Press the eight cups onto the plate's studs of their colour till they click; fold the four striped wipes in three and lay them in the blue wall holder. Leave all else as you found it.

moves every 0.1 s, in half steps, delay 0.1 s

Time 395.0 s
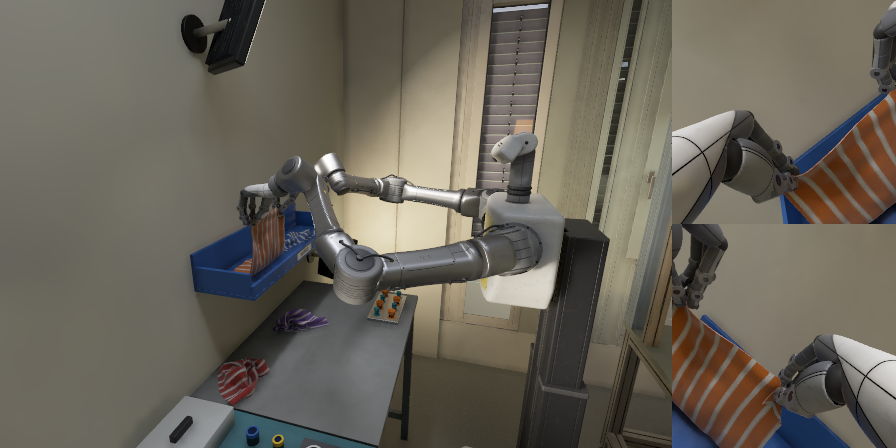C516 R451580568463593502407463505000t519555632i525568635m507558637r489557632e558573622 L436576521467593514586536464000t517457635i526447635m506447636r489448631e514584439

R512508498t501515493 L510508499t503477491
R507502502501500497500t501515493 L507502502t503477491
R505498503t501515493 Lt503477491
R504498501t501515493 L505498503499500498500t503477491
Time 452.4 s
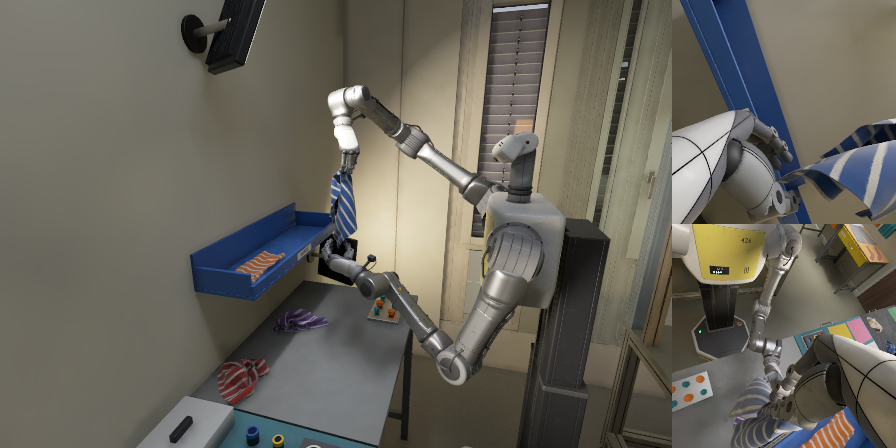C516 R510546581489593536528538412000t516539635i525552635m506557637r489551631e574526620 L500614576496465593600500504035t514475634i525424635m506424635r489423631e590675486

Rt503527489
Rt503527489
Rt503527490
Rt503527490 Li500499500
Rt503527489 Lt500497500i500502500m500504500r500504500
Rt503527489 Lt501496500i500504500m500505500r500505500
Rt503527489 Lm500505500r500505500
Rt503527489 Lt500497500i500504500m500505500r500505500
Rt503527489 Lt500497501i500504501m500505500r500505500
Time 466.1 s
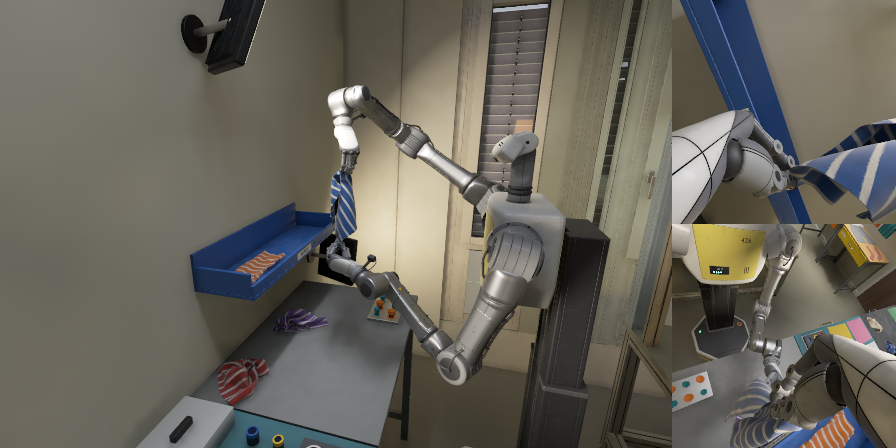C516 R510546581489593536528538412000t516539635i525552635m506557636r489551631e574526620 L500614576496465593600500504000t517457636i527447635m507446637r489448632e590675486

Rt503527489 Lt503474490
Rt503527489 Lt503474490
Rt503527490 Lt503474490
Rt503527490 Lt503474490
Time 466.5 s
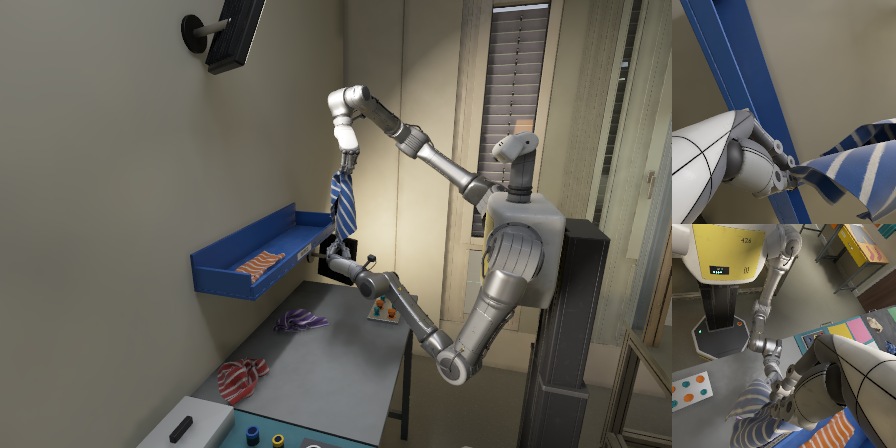C516 R510546581489593536528538412000t516539635i525552635m506557636r489551631e574526620 L500614576496465593600500504000t517457636i527447635m507446637r489448632e590675486

Rt503527489 Lt503474490
Rt503528489 Lt503474490
Rt503528489 Lt503474490
Rt503527489 Lt503474490
Rt503527489 Lt503474490
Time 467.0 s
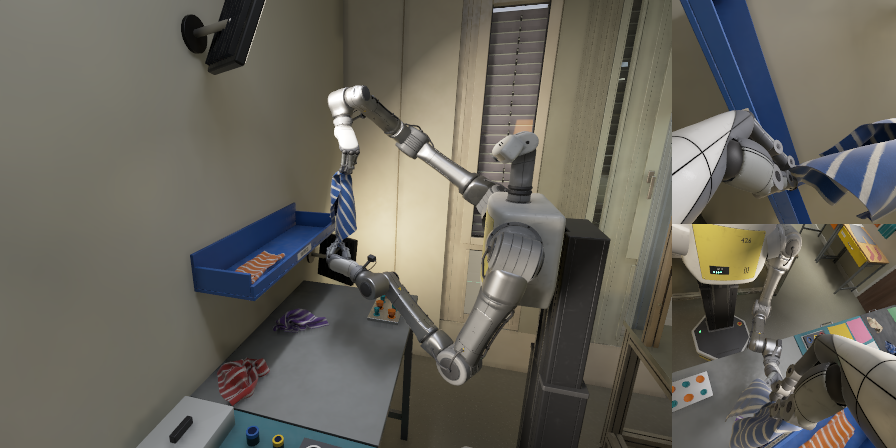C516 R510546581489593536528538412000t516539635i525552635m506557636r489551631e574526620 L500614576496465593600500504000t517457636i527447635m507446637r489448632e590675486

Rt503527489 Lt503474489
Rt503527489 Lt503474489
Rt503527490 Lt503474490
Rt503527490 Lt503474490
Rt503527489 Lt503474490
Rt503528489 Lt503474490
Rt503528489 Lt503474490
Rt503527489 Lt503474490
Rt503527489 Lt503474490
Rt503527489 Lt503474490
Rt503527489 Lt503474490
Rt503527490 Lt503474490
Rt503527490 Lt503474489
Rt503527489 Lt503474489
Rt503528489 Lt503474490
Rt503528489 Lt503474490
Rt503527489 Lt503474490
Rt503527489 Lt503474490
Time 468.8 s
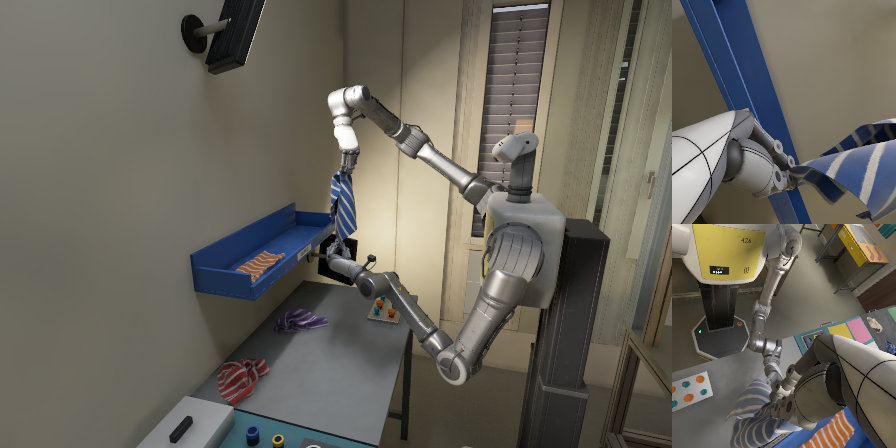C516 R510546581489593536528538412000t516539635i525552635m506557636r489551631e574526620 L500614576496465593600500504000t517457636i527447635m507446637r489448632e590675486

Rt503527489 Lt503474490
Rt503527489 Lt503474490
Rt503527490 Lt503474490
Rt503527490 Lt503474490
Rt503527489 Lt503474490
Rt503528489 Lt503474490
Rt503528489 Lt503474489
Rt503527489 Lt503474489
Rt503527489 Lt503474490
Rt503527489 Lt503474490
Rt503527489 Lt503474490
Rt503527490 Lt503474490
Rt503527490 Lt503474490
Rt503527489 Lt503474490
Rt503528489 Lt503474490
Rt503528489 Lt503474490
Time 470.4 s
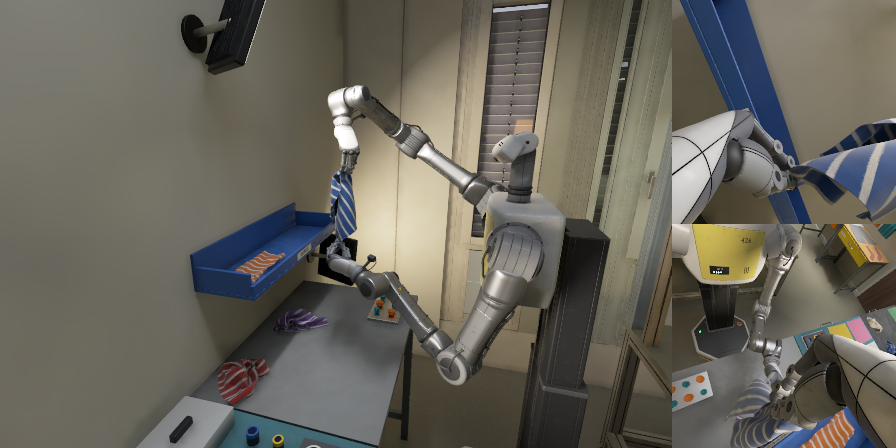C516 R510546581489593536528538412000t516539635i525552635m506557636r489551631e574526620 L500614576496465593600500504000t517457636i527447635m507446637r489448632e590675486

Rt503527489 Lt503474490
Rt503527489 Lt503474490
Rt503527489 Lt503474489
Rt503527489 Lt503474489
Rt503527490 Lt503474490
Rt503527490 Lt503474490
Rt503527489 Lt503474490
Rt503528489 Lt503474490
Rt503528489 Lt503474490
Rt503527489 Lt503474490
Rt503527489 Lt503474490
Rt503527489 Lt503474490
Rt503527489 Lt503474490
Rt503527490 Lt503474490
Rt503527490 Lt503474489
Rt503527489 Lt503474489
Rt503528489 Lt503474490
Rt503528489 Lt503474490
Rt503527489 Lt503474490
Rt503527489 Lt503474490
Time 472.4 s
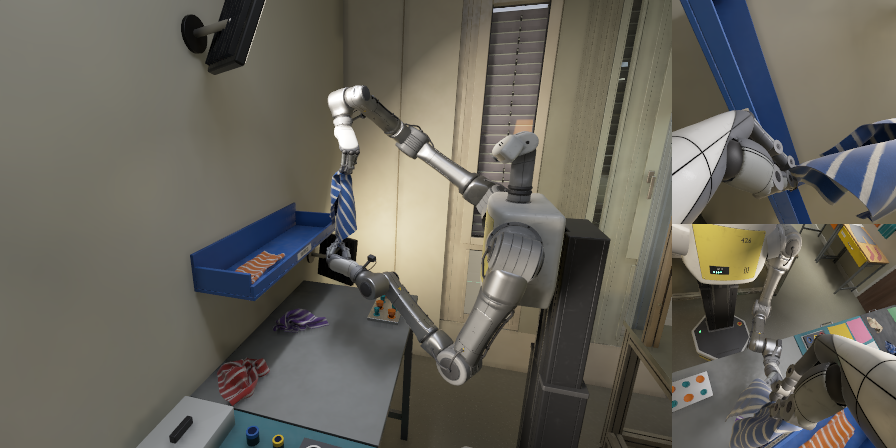C516 R510546581489593536528538412000t516539635i525552635m506557636r489551631e574526620 L500614576496465593600500504000t517457636i527447635m507446637r489448632e590675486

Rt503527489 Lt503474490
Rt503527489 Lt503474490
Rt503527490 Lt503474490
Rt503527490 Lt503474490
Rt503527489 Lt503474490
Rt503528489 Lt503474490
Rt503528489 Lt503474489
Rt503527489 Lt503474489
Rt503527489 Lt503474490
Rt503527489 Lt503474490
Rt503527489 Lt503474490
Rt503527490 Lt503474490
Rt503527490 Lt503474490
Rt503527489 Lt503474490
Rt503528489 Lt503474490
Rt503528489 Lt503474490
Rt503527489 Lt503474490
Rt503527489 Lt503474490
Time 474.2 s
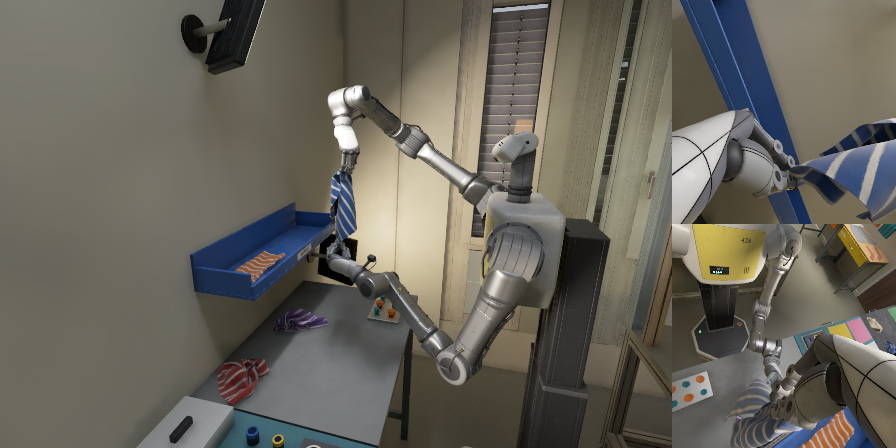C516 R510546581489593536528538412000t516539635i525552635m506557636r489551631e574526620 L500614576496465593600500504000t517457636i527447635m507446637r489448632e590675486

Rt503527489 Lt503474489
Rt503527489 Lt503474489
Rt503527490 Lt503474490
Rt503527490 Lt503474490
Rt503527489 Lt503474490
Rt503528489 Lt503474490
Rt503528489 Lt503474490
Rt503527489 Lt503474490
Rt503527489 Lt503474490
Rt503527489 Lt503474490
Rt503527490 Lt503474490
Rt503527490 Lt503474490
Rt503527489 Lt503474489
R502500499498502501500t503528489 L501494496494500500500t503474489
R503504501498506501500t503528489 L498490488487500498500t503474490
R501508502496512501500t503527489 L494484481478502499500t503474490e438494453
R499512504496516501500t503527489 L491480478470502499500t503474490e413486434
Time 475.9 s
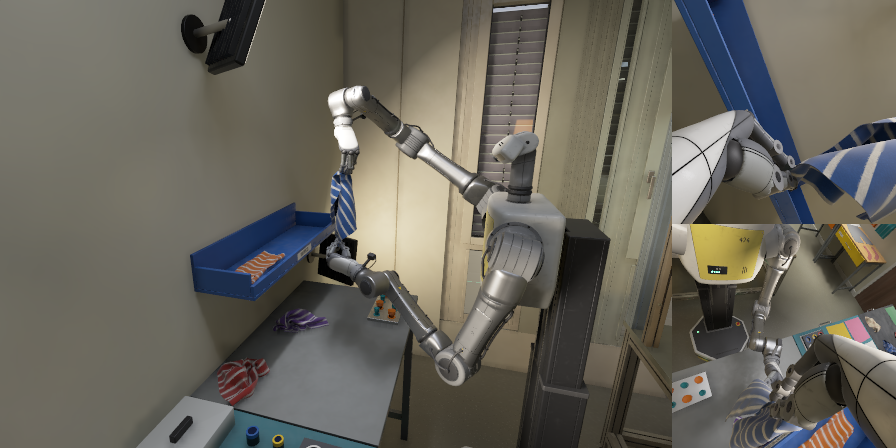C516 R510547581490593535526537411000t516539635i525552635m506557636r489551631e574526620 L500613575496469595600500504000t517457636i527447635m507446637r489448632e588675484

R497512505494518502500t503528489 L487476475466500499500t503474490e396476427
R499514504494518502500t503527489 L487474473466500499500t503474490e388464423
R500514506494518502500t503527489 L487474475466502499500t503474490e387452426
R500512506494518502500t503527489 L490474476464502499500t503474490
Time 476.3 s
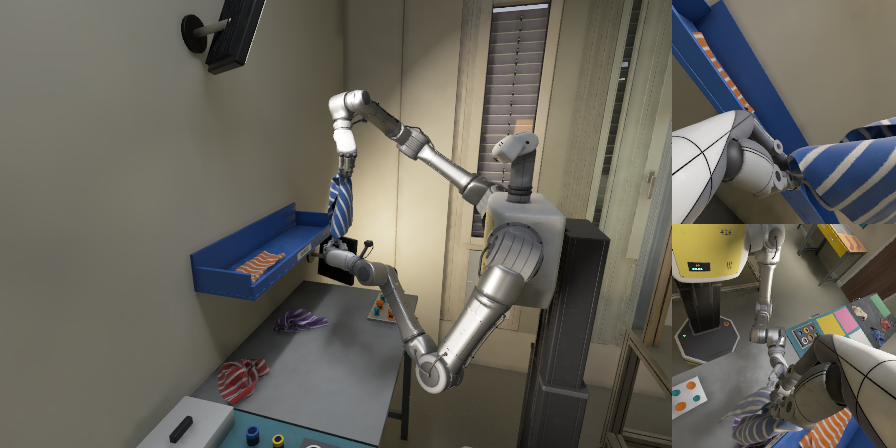C516 R509550582493594533514534407000t516539635i525552635m506557636r489551631e576528624 L497610571496490599600499504000t517456636i527447635m507446637r489448632e569671470

R501512508494518502500t503527490 L490474476464502499500t503474490
R503512508494518502500t503528490 L491474478464502499500t503474490
R501512508494518502500t503527490 L489474478464502499500t503474489
R500514506494518502500t503527489 L489474478464502499500t503474489
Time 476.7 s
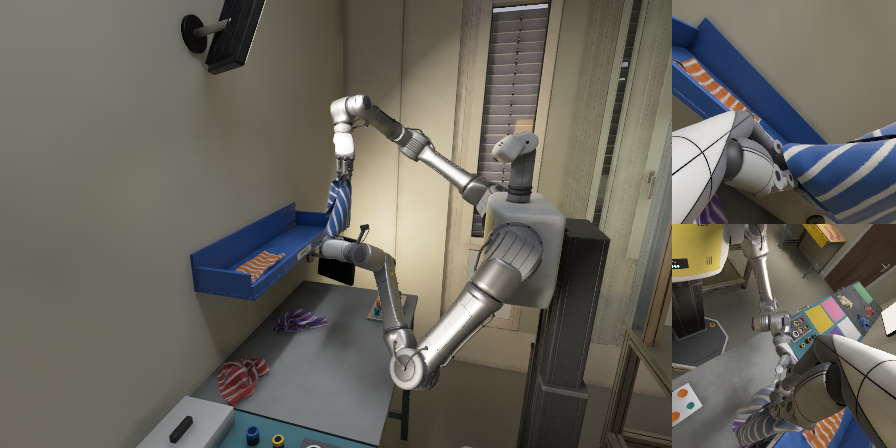C516 R509553584496595530502531405000t516539636i525552635m506557636r489551631e578529629 L494606566497515599600499503000t517456636i527447635m507446637r489448632e550660459

R500514506494518502500t503527489 L489476478466502499500t503474489e422420469
R500514506494518502500t503527489 L489474478466502499500t503474489
R501514508494518500500t503527489 L489474478464502499500t503474490
R501512508494518502500t503527489e509506514 L489474478464500499500t503475490
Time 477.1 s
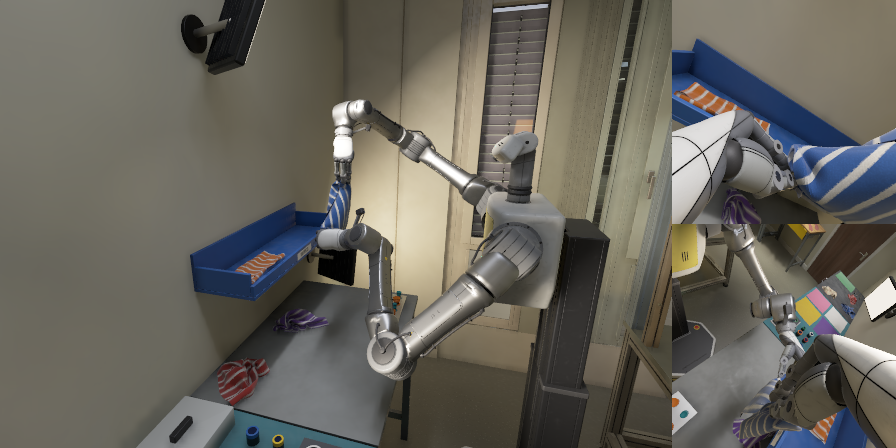C516 R508556585499596527489527404000t517539635i525552635m506557637r489551631e580531633 L492603561498539592600499502000t517456635i527447635m507446637r489448632e534644453

R501512508494518502500t503527489e511504515 L491472478464500499500t503475489
R502512506494518502500t503527489e509506514 L491466480464500499500t503475489
R501514508494518502500t503527489 L491460478465498501500t503475489
R501514508494518502500t503527489 L491458478465496501500t503475490
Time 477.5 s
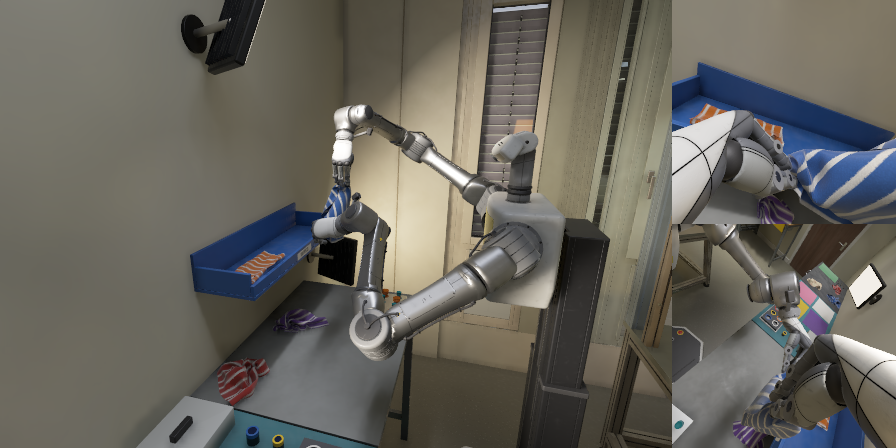C516 R508559586502597523476523406000t517539635i525552635m506557636r489551631e583532636 L489598556499560580600499503000t517456635i527447635m507446636r489448632e523627451

R501514508494518502500t503527489 L493454479465494503500t503475490
R501512508494520502500t503527489 L493452479463494504500t503475490
R500512506494518502500t503527490 L493452479463494504500t503475490e470402510
R500512506494518502500t503527490 L491452478465494503500t503475490e474388498
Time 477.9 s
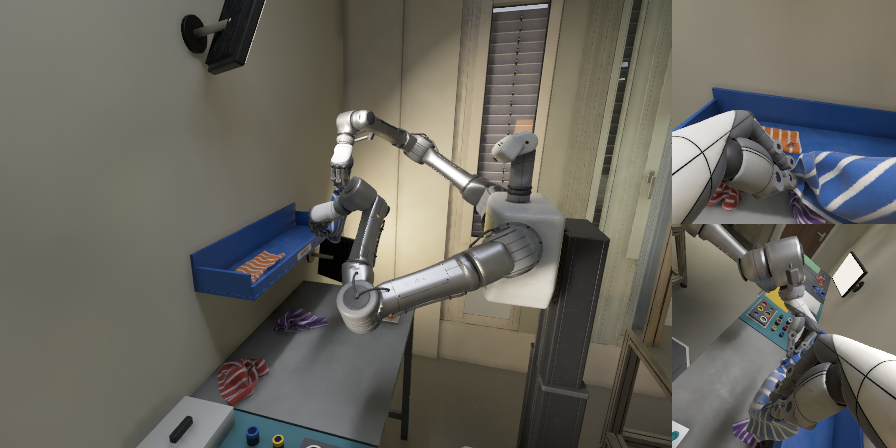C516 R507562588504598519463519409000t517539635i525552635m506557636r489551631e586534640 L487590551495578562600502506000t517455635i527447635m507447636r489448632e515609454

R500514506494518502500t503527489 L492452477465494503500t503475490e480384498
R502514506494518502500t503527489 L492452475465494503500t503475490e487388500
R503514508494518502500t503527489e503504508 L492454477465496503500t503475490e494390500
R501512508494518502500t503527489 L491454480465496503500t503475490e500390500
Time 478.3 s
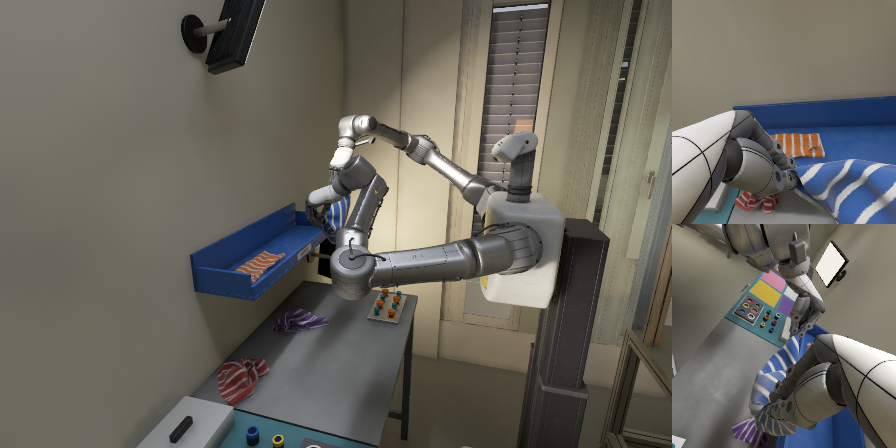C516 R507566589505599514452515414000t517539635i525552635m506557636r489551631e589535643 L484581546491591540599506510000t517455635i527447635m507447636r489448632e511586454

R501512508494520502500t503527489 L491454480467494503500t503475490e505396509
R501512508494520502500t503527490 L491452478467494503500t503475490e509402509
R500514506494516502500t503527490 L493458479469496502500t503475490e513412513
R499512504494514502500t503527489 L496462480472496503500t503475490e515422512
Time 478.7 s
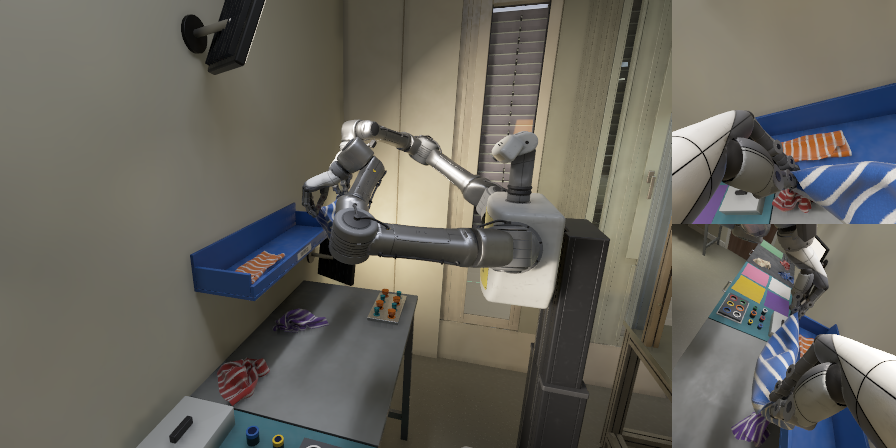C516 R506568591506599510440511421000t517539635i525552635m506557637r489551631e592535646 L481573541488598517599510512000t518455635i527447635m507447636r489448632e512564454

R501508504496512501500t503527489 L495470485478496503500t503475490e514438510
R503504501499510503500t503527489 L496478489484498501500t503475490e511454509
R502502499t503527490 L499488492t503475490e507476508
Rt503527490 L503494495496500501500t503475490
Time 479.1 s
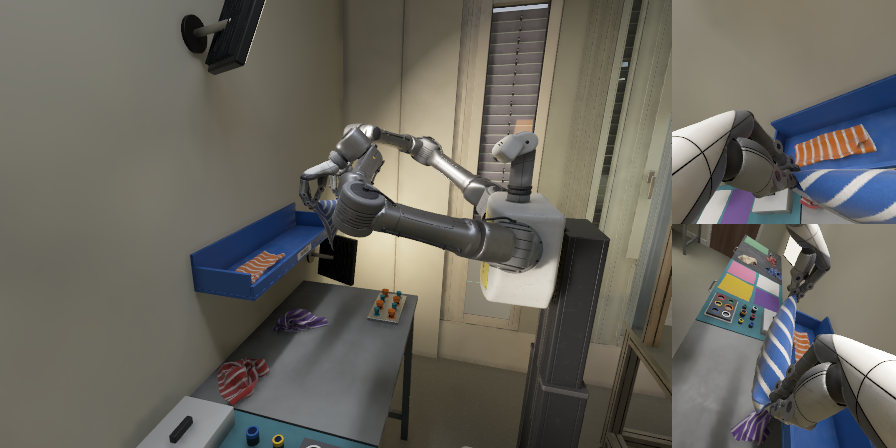C516 R506571592506600506433509426000t517539635i525552635m506557637r489551631e594536648 L480567537487599500598513512000t518455635i528447636m507447636r489448632e515550456

Rt503527489 Lt503475490
Rt503527489 Lt503476490
Rt503527489 Lt503476490
Rt503527490 Lt503476490
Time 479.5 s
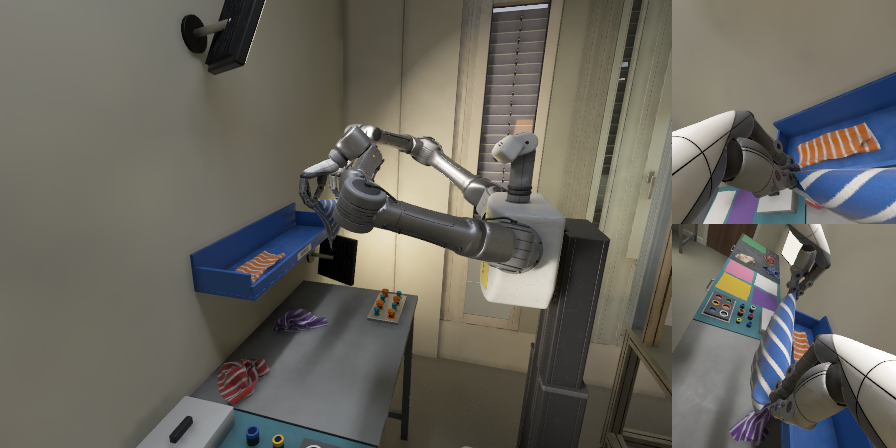C516 R505571592505600506433508427000t517539635i525552635m506557637r489551631e595536648 L480566537486599498598514512000t518455635i528447636m507447636r489448632e515549456

Rt503527490 Lt503476490
Rt503527489 Lt503476490
Rt503527489 Lt503476490
Rt503527489 Lt503476490
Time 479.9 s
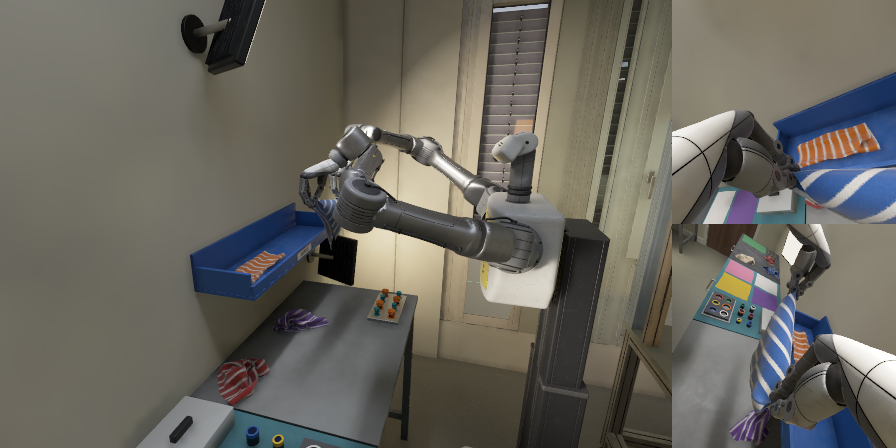C516 R506571592505600506433508427000t517539635i525553635m506557637r489551631e595536648 L480566537486599498598514512000t518455635i528447636m507447636r489448632e515549456

Rt503527489 Lt503476490
Rt503527490 Lt503476490
Rt503527490 Lt503476490
Rt503527489 Lt503476490
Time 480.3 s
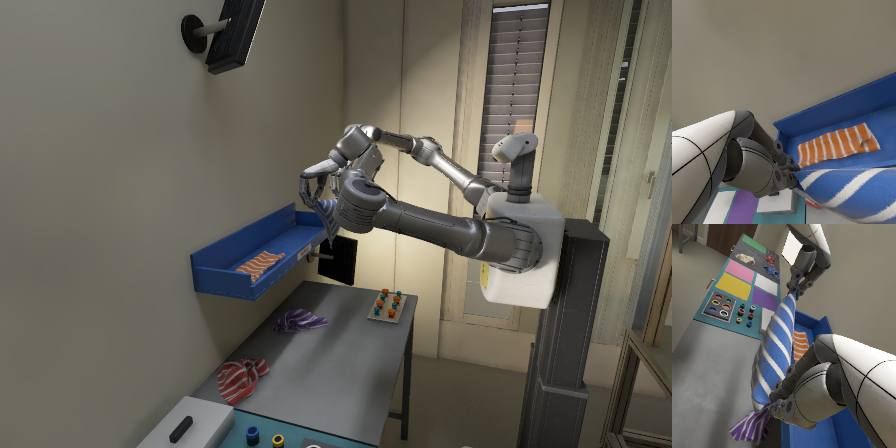C516 R506571592505600506433508427000t517539635i525552635m506557637r489551631e595536648 L480566537486599498598514512000t518455635i528447636m507447636r489448632e515549456

Rt503527489 Lt503476490
Rt503527490 Lt503476490
Rt502519493i498494497m500497497r500506501 Lt503476490
Rt500501498i500510501m500509499r500516501 Lt503476490
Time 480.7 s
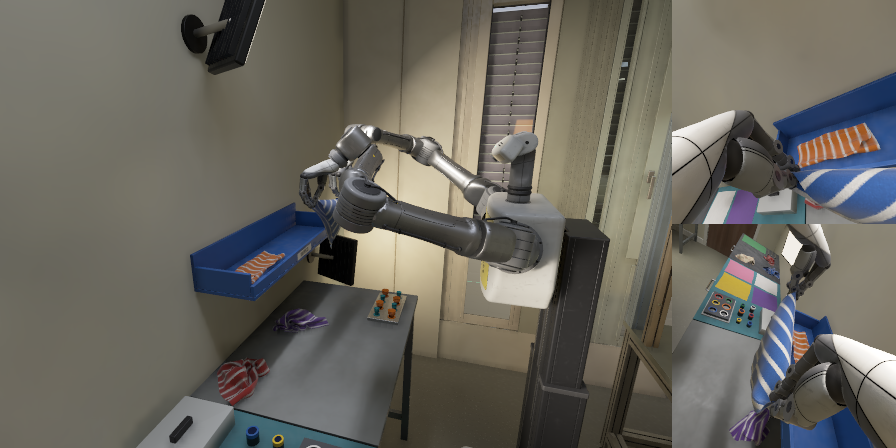C516 R506571592505600506433508427000t517539635i525553635m506557637r489551631e595536648 L480566537486599498598514512000t518455635i528447636m507447636r489448632e515549456

Rt498487499i501522500m500514499r500519500 Lt503476490
Rt497483499i500521500m500516499r500519499 Lt503476490
Ri500516499m500513500r500512499 Lt503476490
Rt499494500i499506500m500506500 Lt503476490
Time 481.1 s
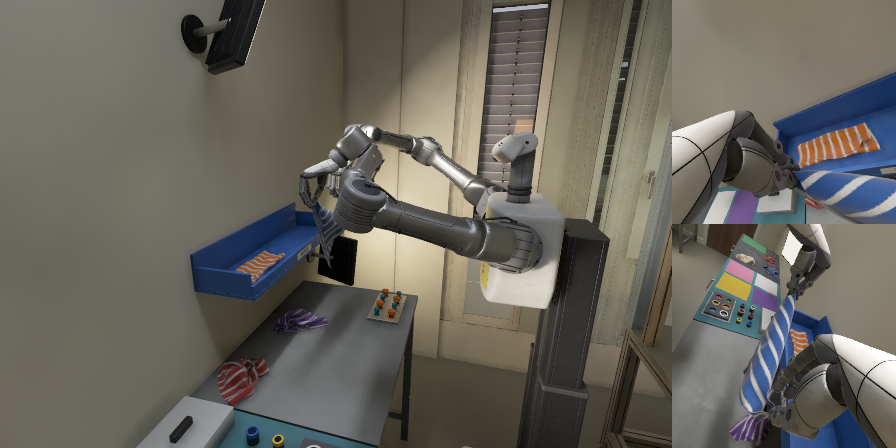C516 R506571593505600507433508427025t515530634i525572636m507571635r488571632e595536648 L480566537486599498598514512000t518455635i528447636m507447636r489448632e515549456

Rt500499500 Lt503476490
Lt503476490
Ri500499500 Lt503476490
Lt503476490
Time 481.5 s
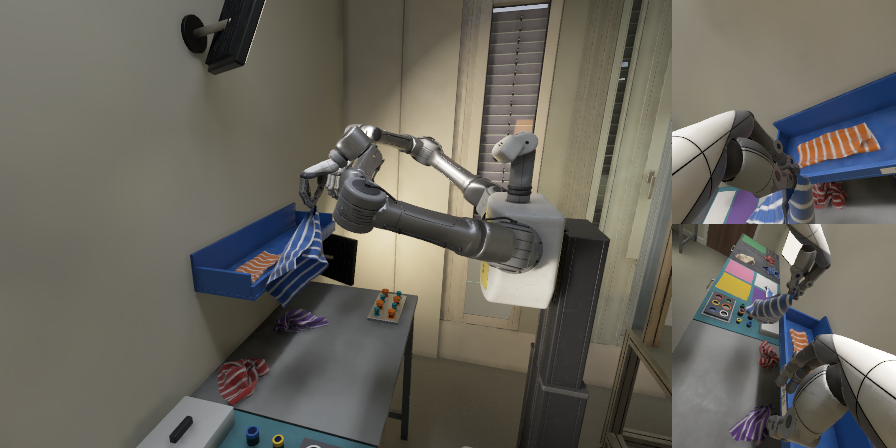C516 R506571592505600507433508427037t514524634i524578636m507577635r488577631e595536648 L480566537486599498598514512000t518455635i528446636m507447636r489448632e515549456

Lt503476490
Lt503476490
Lt503476490
Lt503476490
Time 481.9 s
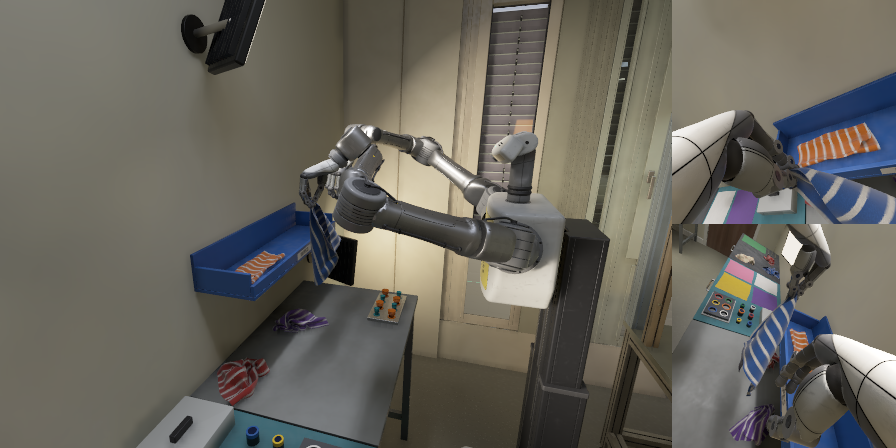C516 R506571593505600507433508427037t514524634i524577636m507577635r488577631e595536648 L480566537486599498598514512000t518455635i528447636m507447636r489448632e515549456

Lt503476490
Lt503476490
Lt503476490
Lt503476490
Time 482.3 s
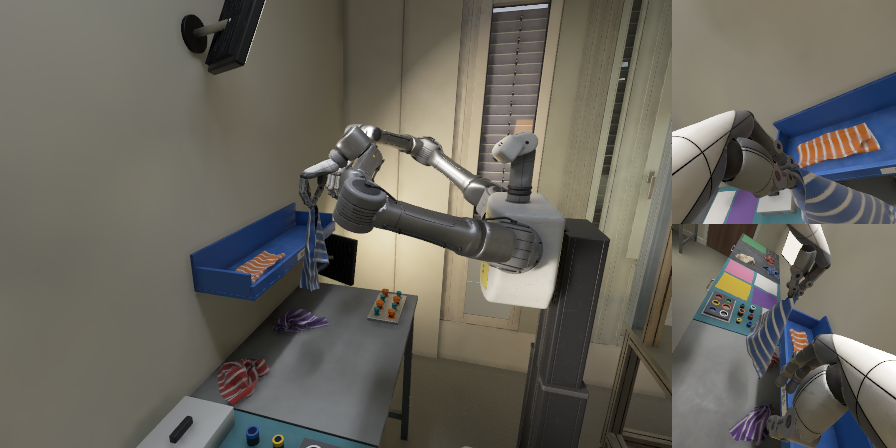C516 R506571593505600507433508427037t514524634i524577636m507577635r488577631e595536648 L480566537486599498598514512000t518455635i528446636m507447636r489448632e515549456

Lt503476490
Lt503476490
Lt503476490
Lt503476490
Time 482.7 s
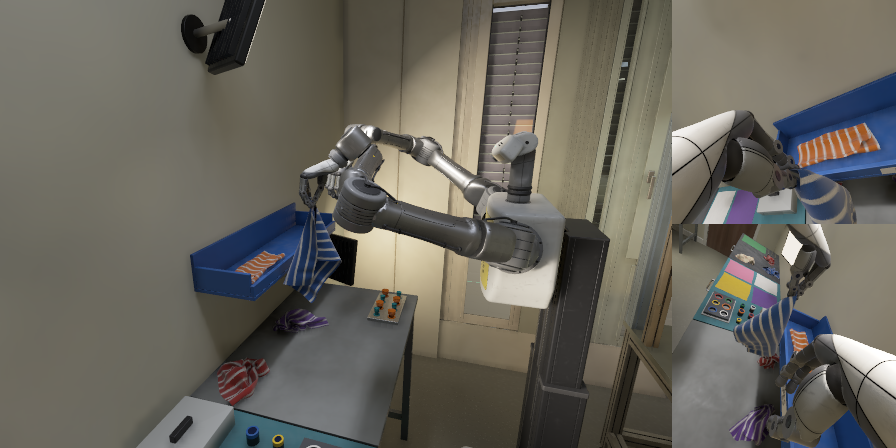C516 R506571593505600507433508427037t514524634i524577636m507577635r488577631e595536648 L480566537486599498598514512000t518455635i528446636m507447636r489448632e515549456

Lt503476490
Lt503476490
Lt503476490
Lt503476490
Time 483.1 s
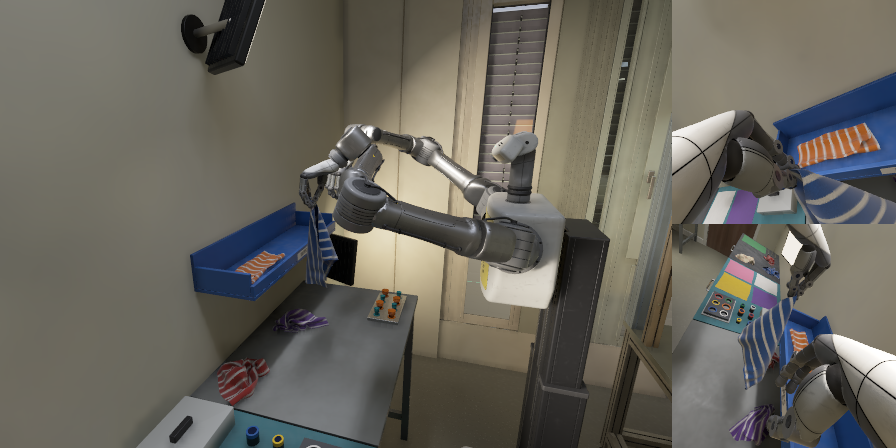C516 R506571593505600507433508427037t514524634i524577636m507577635r488577631e595536648 L480566537486599498598514512000t518455635i528447636m507447636r489448632e515549456

Lt503476490
Lt503476490
Lt503476490
Lt503476490
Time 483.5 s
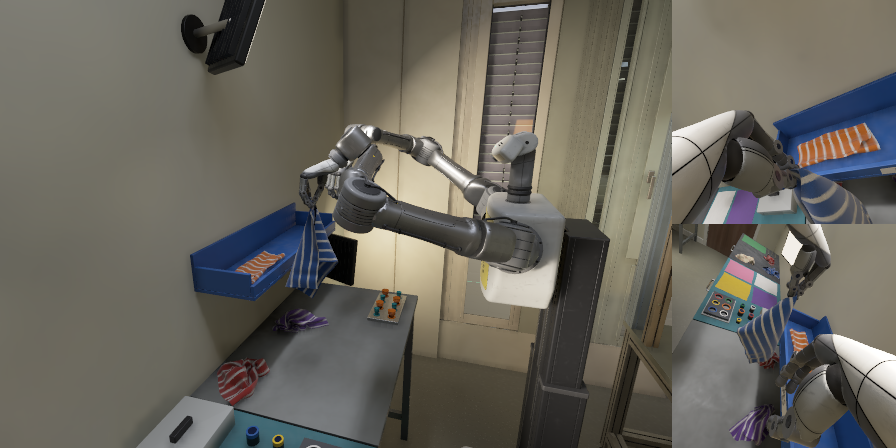C516 R506571593505600507433508427037t514524634i524577636m507577635r488577631e595536648 L480566537486599498598514512000t518455635i528446636m507447636r489448632e515549456

Lt503476490
Lt503476490
Lt503476490
Lt503476490
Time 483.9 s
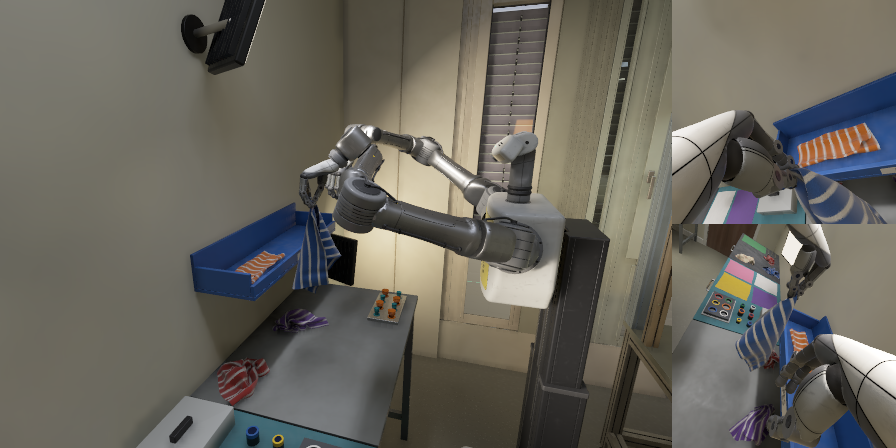C516 R506571593505600507433508427037t514524634i524577636m507577635r488577631e595536648 L480566537486599498598514512000t518455635i528446636m507447636r489448632e515549456

Lt503476490
Lt503476490
Lt503476490
Lt503476490
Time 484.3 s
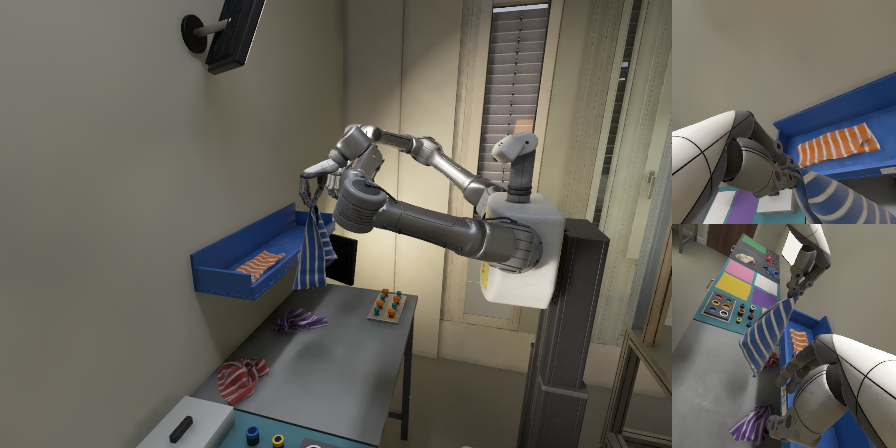C516 R506571593505600507433508427037t514524634i524577636m507577635r488577631e595536648 L480566537486599498598514512000t518455635i528446636m507447636r489448632e515549456

Lt503476490
Lt503476490
Lt503476490
Lt503476490
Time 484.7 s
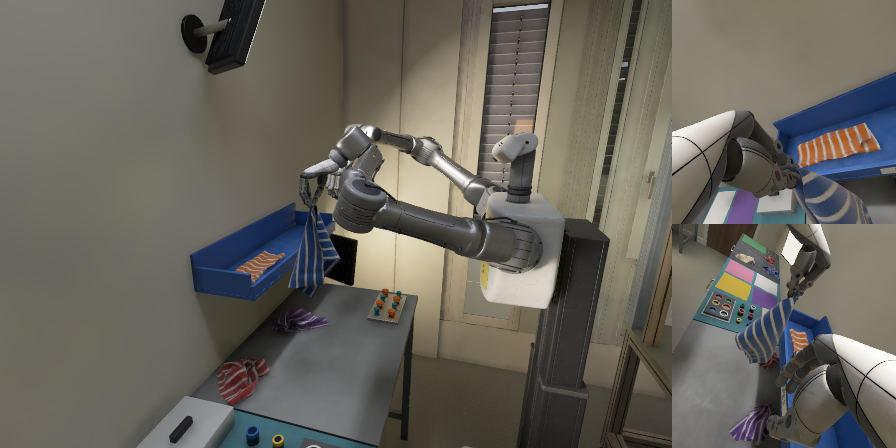C516 R506571593505600507433508427037t514524634i524577636m507577635r488577631e595536648 L480566537486599498598514512000t518455635i528446636m507447636r489448632e515549456

Lt503476490
Lt503476490
Lt503476490
Lt503476490
